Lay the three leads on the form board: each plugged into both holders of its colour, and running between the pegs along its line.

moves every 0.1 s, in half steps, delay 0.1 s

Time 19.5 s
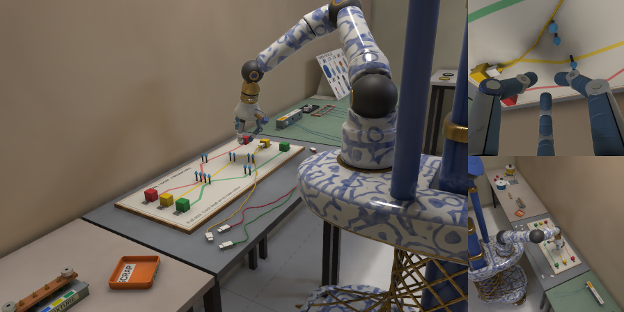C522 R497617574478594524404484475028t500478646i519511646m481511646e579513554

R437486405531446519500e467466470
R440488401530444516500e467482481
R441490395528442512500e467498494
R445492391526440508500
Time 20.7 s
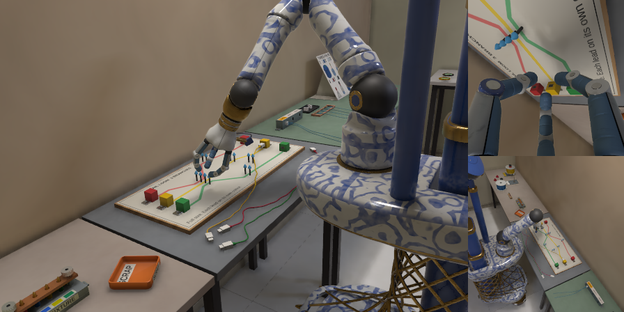C522 R473616503457590507500508400028t500478646i519511646m481511646e547502533

R495514374504446459500e422536479
R498514374504446459500e411556484
R502516375504448459500e405566475
R502520379505448462500e403572461
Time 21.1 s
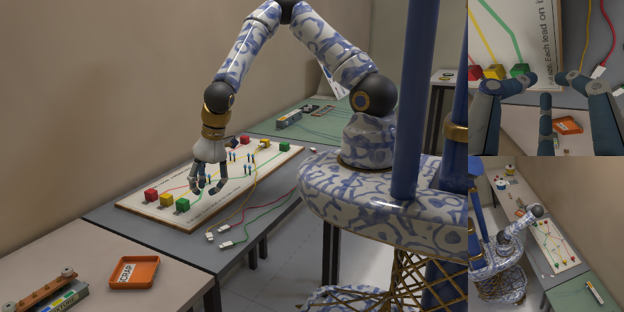C522 R473619476483599499539506408028t500478646i519511646m481511646e529512528

R498534398503450471500e412574455
R495548423504454481500e427568458
R495552455502464490500
R496544478501476496500
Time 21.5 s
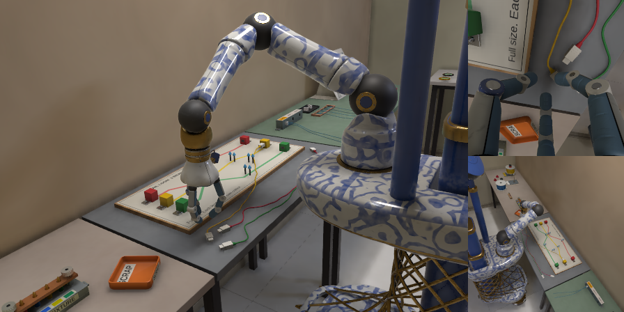C522 R473628459500600500567500426028t500478646i519511646m481511646e513526519

R499524492500488500500
hold
hold
R500498503499500502500
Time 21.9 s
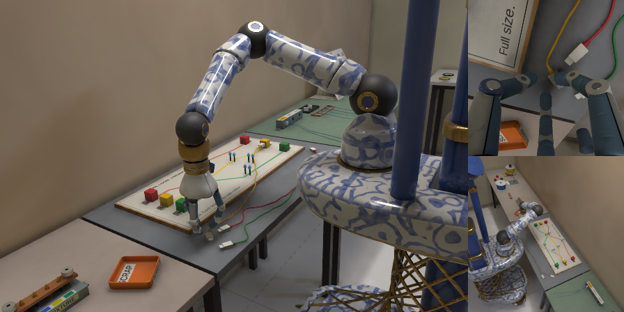C522 R473631458500600500571500429028t500478646i519511646m481511646e512528518

hold
R500500500
R500502500500502500500t500498500i502501500m498501500
R504504498500506500500
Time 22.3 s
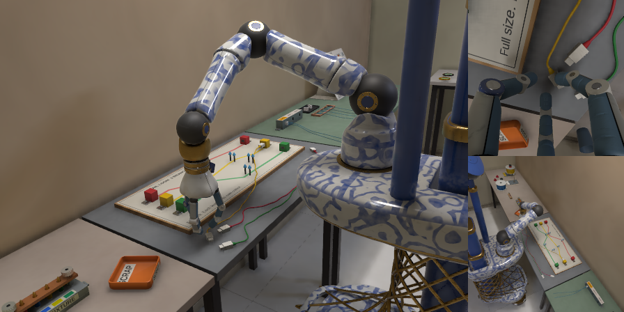C522 R473631458500600500571500429029t500478646i519511646m481511646e512528519

R508508496500512500500m499501500
R511512495500514500500
R510514497500514500500
R507514497500510500500
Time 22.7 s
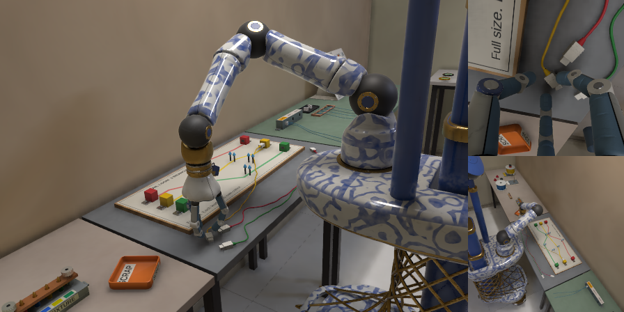C522 R475633458500600500564500423032t500476646i520512646m480512646e511528518

R504516498
R501518498
R500516500
R500510500
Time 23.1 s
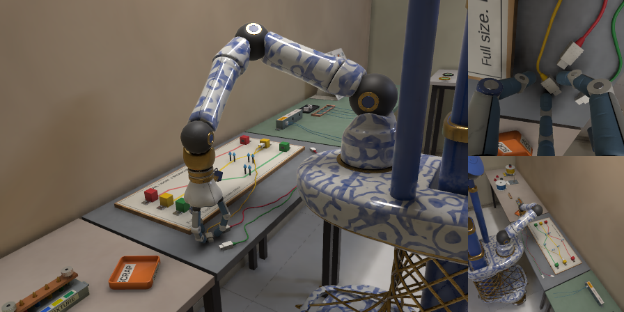C522 R475637457500600500562500422032t500476646i521512646m480512646e510530517

hold
Rt500502500i498499500m502499500
Rt500505500i497498500m503498500
hold
Rt500505500i497498500m503498500
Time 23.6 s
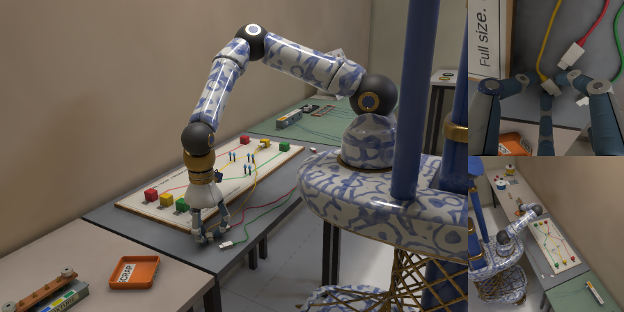C522 R475637457500600500562500422027t500479646i519511646m482511646e510530517

Rt500505500i497498500m503498500
Rt500505500i497498500m503498500
Rt500505500i497498500m503498500
Rt500501500i500500501m500501500
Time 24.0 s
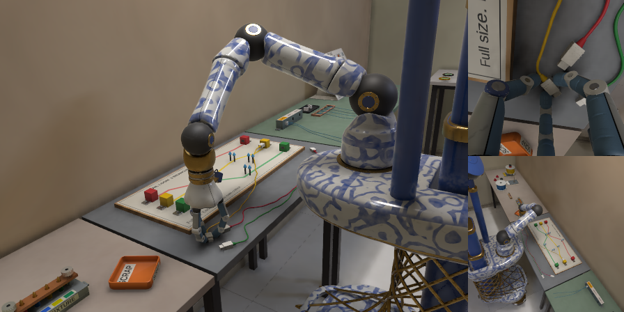C522 R475637457500600500562500422020t500484647i517509646m484509646e510529517

Rt500504498i495497498m505498498
Rt500508496i490494495m510495495
Rt500510495i486492493m513493493
hold
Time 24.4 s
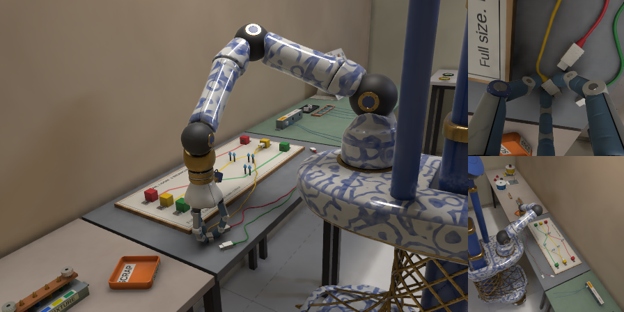C522 R476637457500600500562500422015t500486646i516509646m487506645e510530517

Rm509497496
Ri487492493m508499497
hold
R499498502
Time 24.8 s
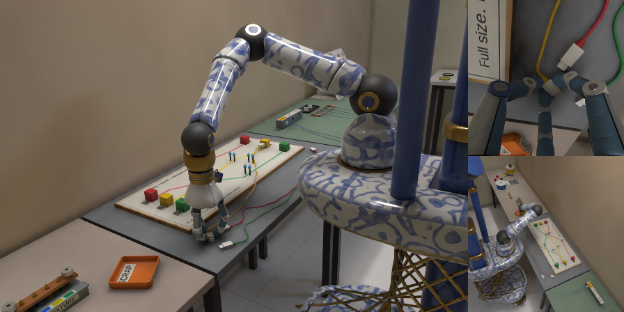C522 R476637457500600500562500422014t500487645i516509646m488505644e510530517

R500480500t500509496m510496495
R503458500499502502500
R513430502496506502500t500507497i489493495m508497496e534458524
R527412507490510503500t500505498i491494496m506499498
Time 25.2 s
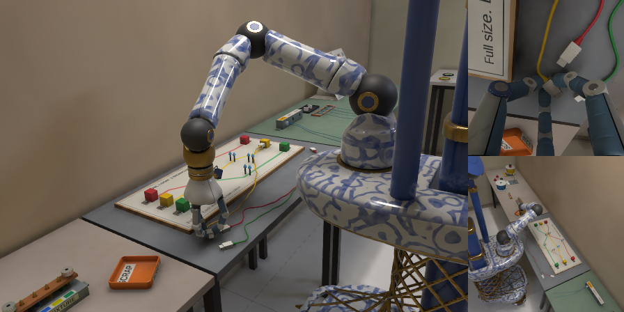C522 R476631457499600499562500421013t500488645i515510646m488504644e514525519

R541404512482516505500t500505497i490493495m506499497
R551402511478520507500t500507496i488492494m508498496
R557404513475522507500t500508496i487492493m509497495e600440560
R557406513475522507500i486491493m510497495e607452560
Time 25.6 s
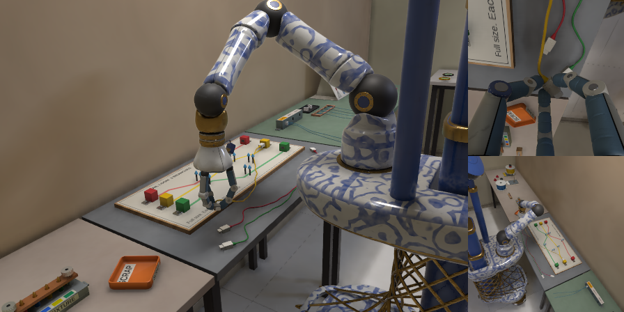C522 R484611459494599488552493415013t500488645i516510646m488504644e532510529

R557406513475522507500e614462558
R557406513477522506500m509498496e617474555
R557404513475522504500
R557406513474522506500
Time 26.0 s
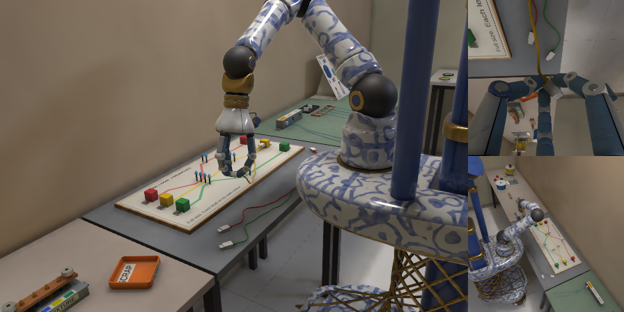C522 R496591462485595473539481410013t500488645i515510646m489504644e556504540

R552412512477520506500
R545422509479518505500
R521442508485518507500
R498462506493520510500
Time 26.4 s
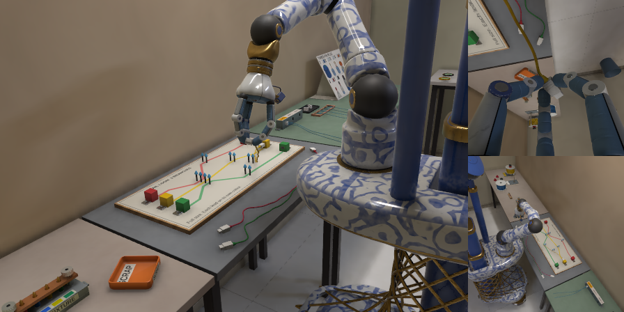C522 R505574464475589462527469409013t500488645i515510646m489504644e576506548

R468482504501522516500
R446494504508524520500
R438498505512526521500
R437500507514528522500
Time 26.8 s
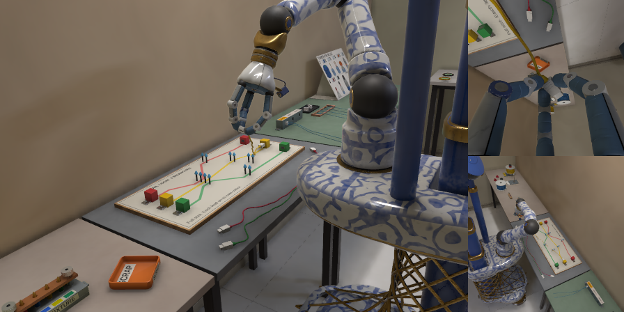C522 R498571465459586469515473405013t500488645i515510646m489504644e580497538

R435500508514526522500
R433500512513526519500i487490492m509499496
R421500518509526511500
R407500525504524505500
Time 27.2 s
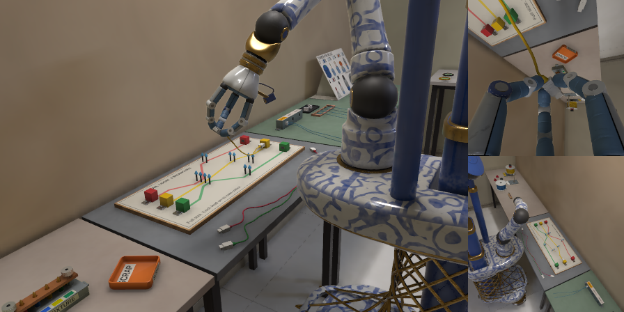C522 R484571467444582486499483401013t500488645i515510646m489504644e577485517

R395498534500524503500
R395496539500524503500e433492439
R396498540502524504500e421508474
R395506541505526503500e408522502
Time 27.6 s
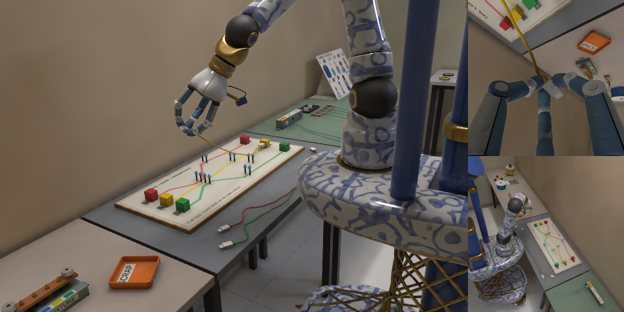C522 R463571474443582496483484403013t500488645i515509646m489504644e563483506

R399516544505526503500e403534513
R400520545506526502500
R404514553506526502500
R408504562503524502500
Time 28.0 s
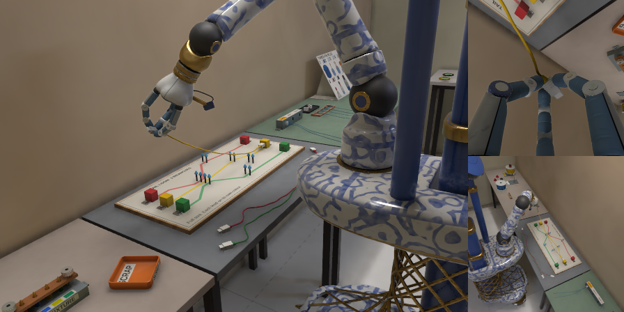C522 R442574483443582509466487407013t500488645i515509646m489504644e543492510

R411500567502524501500
R413500571502524501500
R417506566503524502500
R426508560505522503500e437554502
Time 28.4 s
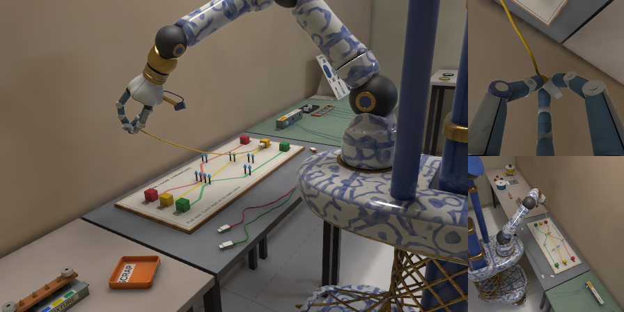C522 R423575497445582519451487414013t500488645i515509646m489504644e530502512

R442510545504518501500
R461510531504512501500
R480506515503506502500
Rt500506497i488491493m507501498
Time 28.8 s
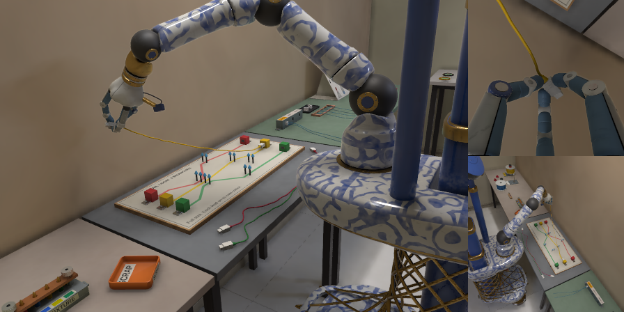C522 R413577506448581527442489419013t500488645i515509646m489504644e522509512

R499500502t500504498i490492494m505502499
hold
hold
Rt500505497i490494495m506499497
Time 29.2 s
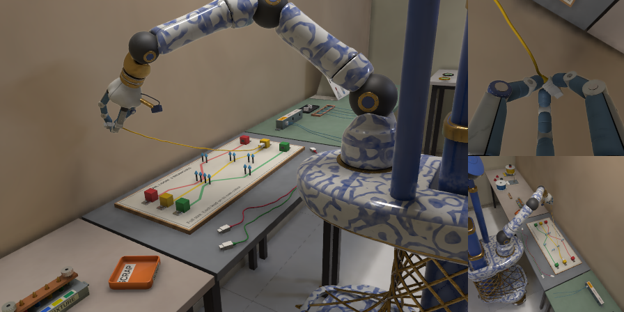C522 R412577506447580528441489420013t500487645i516509646m488504644e522509512

hold
hold
hold
hold
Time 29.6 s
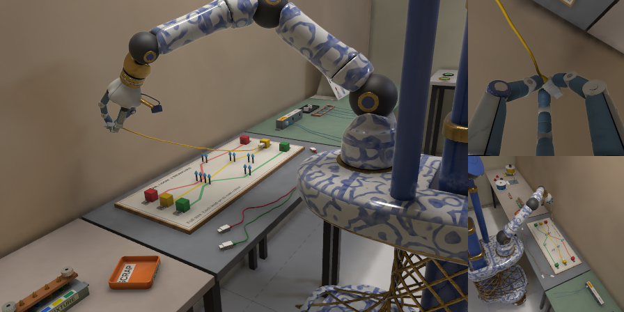C522 R412577506447580528441489420013t500487645i516510646m489504644e522509512

R490516498504502498500
R477536494508504496500
R462562491513506492500
R455576491515506489500
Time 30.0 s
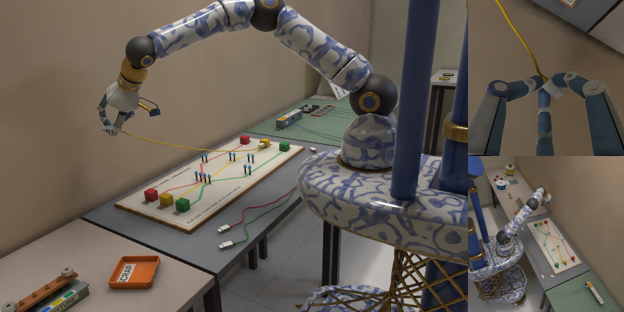C522 R409582505450580531440493421013t500487645i516510646m488504644e516515508

R456580489516506491500t500507498i489493495m507499497
R466576489515506493500t500508497i487492494m509498496
R478568489512502494500t500509496i486492493m510497496
R485568490509500494500
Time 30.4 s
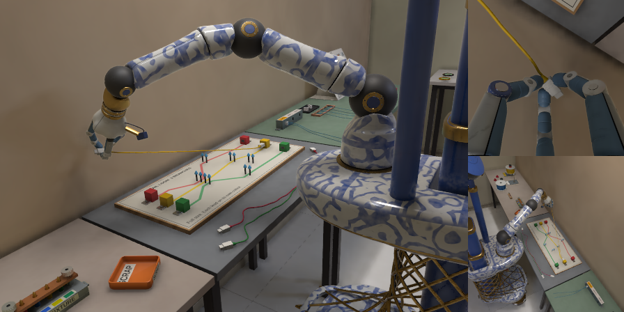C522 R402598504457580542436506423013t500488646i516509646m489503644e505531499

R488568489509500494500m509498496
R490566490511502495500
R492558490508500496500
R497546490508500496500
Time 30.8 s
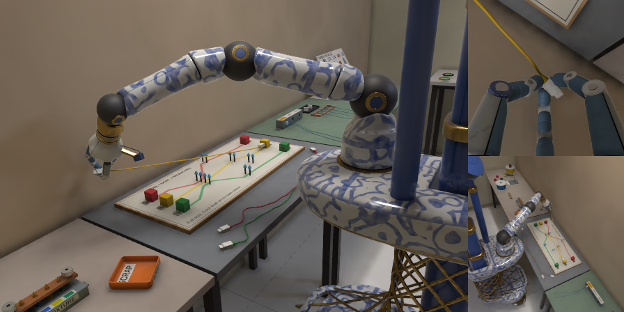C522 R400612502461579547436514424012t500488646i516509646m489503644e500542493

R510522490505498496500
R523502482502494497500e508476513
R538478470496490502500
R552466454491486506500
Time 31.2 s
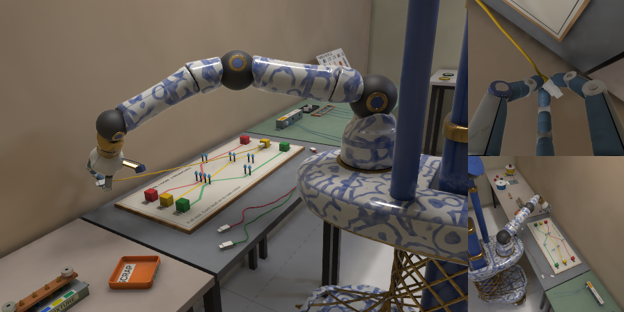C522 R403616499461579548439517423012t500488646i516509646m489503644e501538494

R567458442488480506500
R578458437489476505500
R585464438490474503500e558406521
R587470439492474501500e558418519
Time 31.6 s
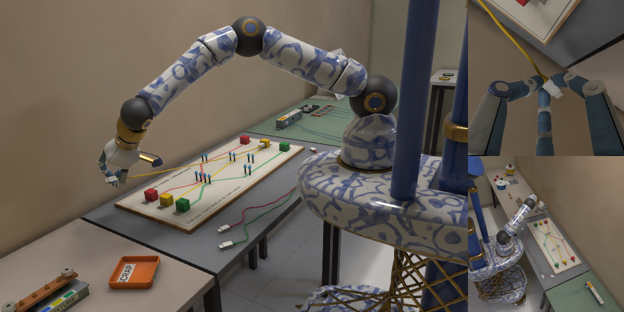C522 R416608487451579536451509413012t500488646i516510646m489503644e512517498

R581478447493476500500e552434512
R567490457497480498500
R546514466502486497500
R525538471508492496500
